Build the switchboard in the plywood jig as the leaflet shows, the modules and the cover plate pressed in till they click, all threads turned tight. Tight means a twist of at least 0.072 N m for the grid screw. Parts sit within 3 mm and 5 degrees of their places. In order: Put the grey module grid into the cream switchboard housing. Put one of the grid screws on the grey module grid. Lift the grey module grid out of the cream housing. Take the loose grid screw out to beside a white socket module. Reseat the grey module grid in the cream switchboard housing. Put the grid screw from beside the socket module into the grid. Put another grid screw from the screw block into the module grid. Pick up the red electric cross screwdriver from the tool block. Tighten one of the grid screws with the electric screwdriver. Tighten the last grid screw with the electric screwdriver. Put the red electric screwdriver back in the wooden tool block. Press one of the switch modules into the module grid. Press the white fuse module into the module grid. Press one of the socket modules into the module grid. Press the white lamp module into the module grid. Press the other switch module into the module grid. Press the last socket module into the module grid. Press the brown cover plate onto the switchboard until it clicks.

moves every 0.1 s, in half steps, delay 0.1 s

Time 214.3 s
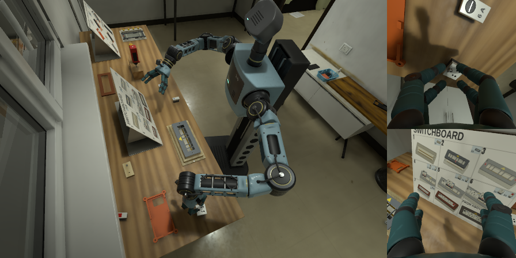C555 R457684450449553432420500560112t519434631i519566631m481566631r481434631e534666544 L519715299524597491570489571017t519516631i519482631m481483631r481518631e581644303

L503502508505544480500t500502501i500499501
L503500508504544482500
L503500508506542483500m500498501e482510502
L503500506504530488500
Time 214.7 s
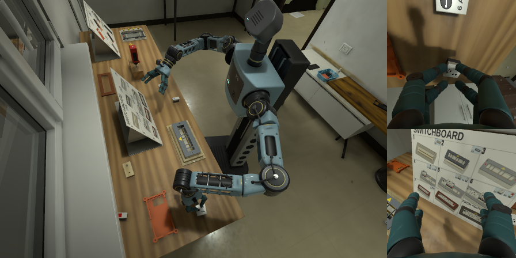C555 R457684450449553432420500560112t519434631i519566631m481566631r481434631e534666544 L520716300531594487584479550014t519515631i519485631m481485630r481515631e577648304

hold
L504500503500506498500
hold
hold
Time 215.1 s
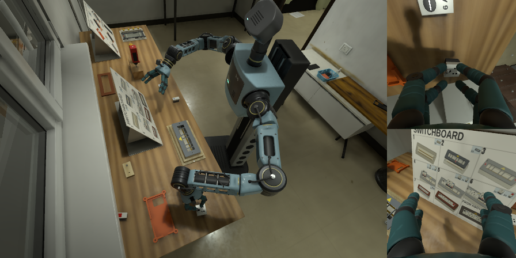C555 R457684450449553432420500560112t519434631i519566631m481566631r481434631e534666544 L520716300534593484589474539016t519516631i519484631m481484631r481515631e576648304

L502498500500502498500
L502500502503514494500
L503502506504528488500
L503504508504534486500
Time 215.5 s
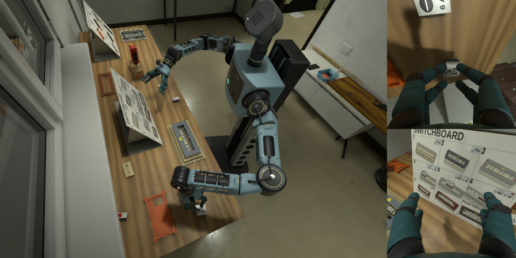C555 R457684450449553432420500560112t519434631i519566631m481566631r481434631e534666544 L520716300535592483590472535016t519516631i519484631m481484631r481515631e576648304

L503506508504534488500
L503512506503524490500
L504518503503514494500
L502522500
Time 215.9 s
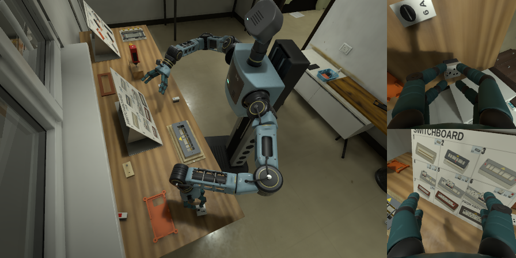C555 R457684450449553432420500560112t519434631i519566631m481566631r481434631e534666544 L521717301538590479592465518016t519516631i519484631m481484631r481515631e574650304

L502520500
L502518502
L502516502
hold
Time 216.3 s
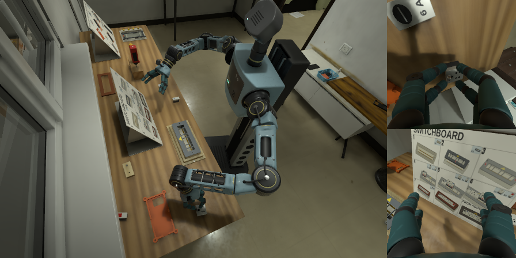C555 R457684450449553432420500560112t519434631i519566631m481566631r481434631e534666544 L521721301538590479592465517016t519516631i519484631m481484631r481515631e573651304

hold
hold
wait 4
L502504500
L502510500
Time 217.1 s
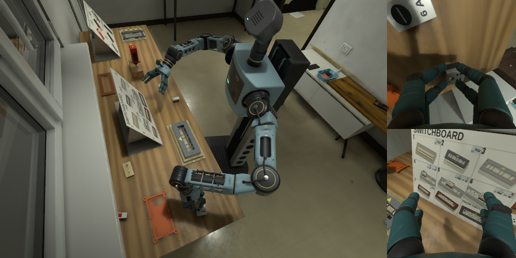C555 R457684450449553432420500560112t519434631i519566631m481566631r481434631e534666544 L521722301538590479592465517016t519516631i519484631m481484631r481515631e573652304

L504514501
L504514501
L502512502
L502508502
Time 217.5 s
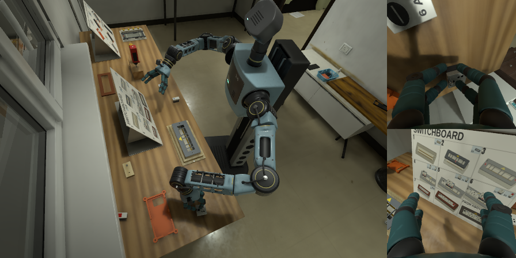C555 R457684450449553432420500560112t519434631i519566631m481566631r481434631e534666544 L521724301538590479592465517016t519516631i519484631m481484631r481515631e573652305

L500506502
L500502500
L498500500
hold
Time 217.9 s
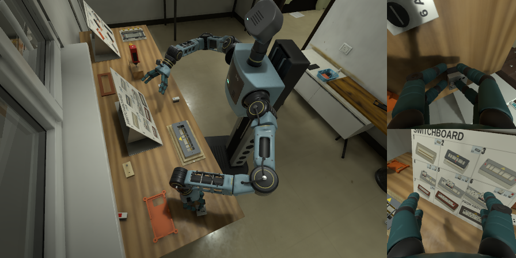C555 R457684450449553432420500560112t519434631i519566631m481566631r481434631e534666544 L521725301538590479592465517016t519516631i519484631m481484631r481516631e572653305

L498498502
hold
L498498500
hold
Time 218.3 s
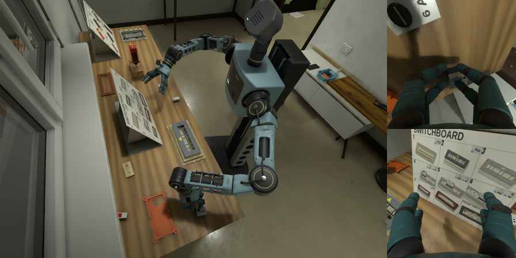C555 R457684450449553432420500560112t519434631i519566631m481566631r481434631e534666544 L520725301538590479592465517016t519516631i519484631m481484631r481516631e572653305

L500498500
hold
L504498503
hold
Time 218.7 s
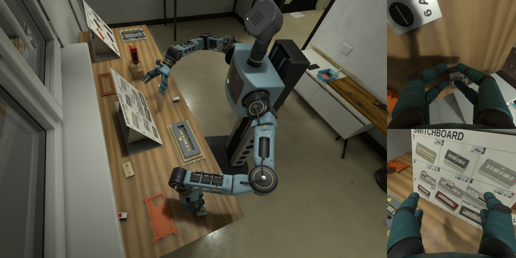C555 R457684450449553432420500560112t519434631i519566631m481566631r481434631e534666544 L520725301538590479592465517016t519516631i519484631m481484631r481516631e572653305

L506498501
L506498501
L506498501
hold
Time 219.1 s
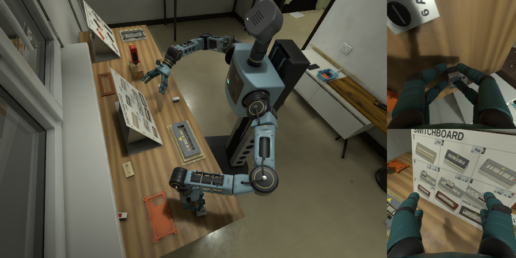C555 R457684450449553432420500560112t519434631i519566631m481566631r481434631e534666544 L521725301538590479592465517016t519516631i519484631m481484631r481516631e572653305

hold
hold
hold
hold
hold
hold
L500500502
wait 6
Lt500495500i500505500m500504500r500496500
hold
Lt500495500i500505500m500504500r500496500
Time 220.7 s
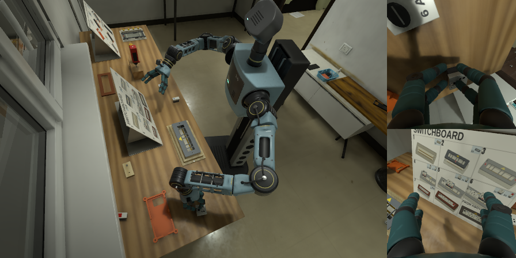C555 R457684450449553432420500560112t519434631i519566631m481566631r481434631e534666544 L521725301538590479592465517015t519515631i519484631m481485631r481515631e572653305

Lt500495500i500505500m500504500r500495500
Lt500495500i500505500m500504500r500495500
Lt500495500i500505500m500500501r500494500
Lt500495500i500505500m500499500r500493499
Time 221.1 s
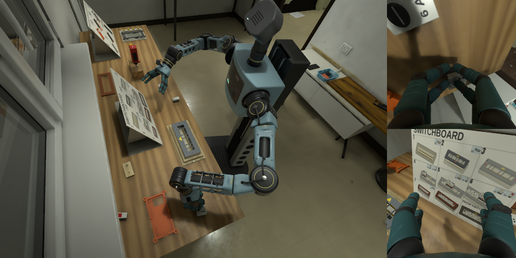C555 R457684450449553432420500560112t519434631i519566631m481566631r481434631e534666544 L521725301538590479592465517002t519509631i519491631m481488631r481513632e572653305

Lt500497500i500504500r500492499
Lt500499499i500502499m500503499r500493498
Lt500496498i500506497m500508498r500492497
hold
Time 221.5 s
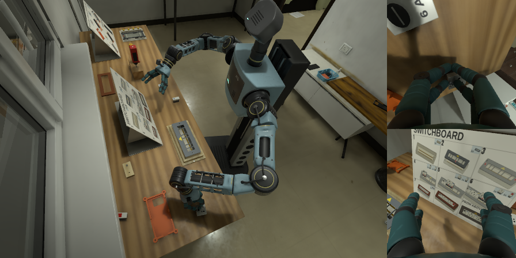C555 R457684450449553432420500560112t519434631i519566631m481566631r481434631e534666544 L521725302539590479592465517000t519506632i519493632m481487632r481512633e572653305

L500500500i500506497r500491496
L502498500
L502496500r500492497
Lm500506497
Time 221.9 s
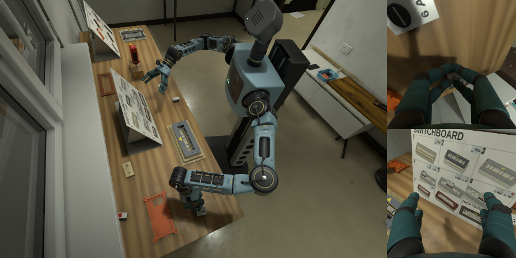C555 R457684450449553432420500560112t519434631i519566631m481566631r481434631e534666544 L520725301538590479592465517000t519506631i519493631m481489632r481511632e572653305

L502496500
hold
Li500505498
Lt500497499m500506498
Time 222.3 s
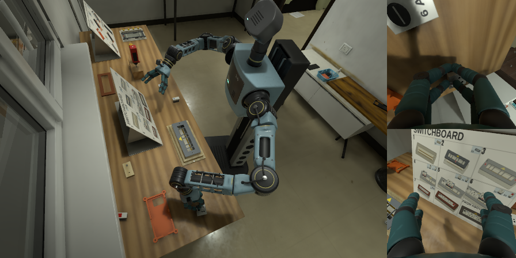C555 R457684450449553432420500560112t519434631i519566631m481566631r481434631e534666544 L521724301538590479592465517000t519506631i519493631m481489631r481510632e572653305

Lt500497498
Li500504498
hold
Lt500498499
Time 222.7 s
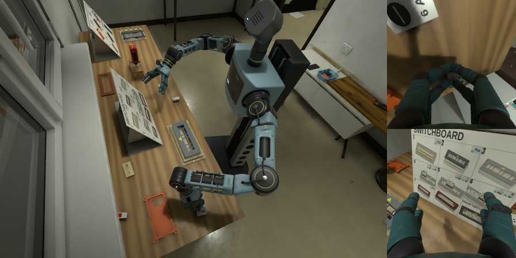C555 R457684450449553432420500560112t519434631i519566631m481566631r481434631e534666544 L521724301538590479592465517000t519506631i519493631m481489631r481510632e572653305

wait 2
L501478508501498504500
L500458516507494507500
L494444529514488514500
L488442543522484519500
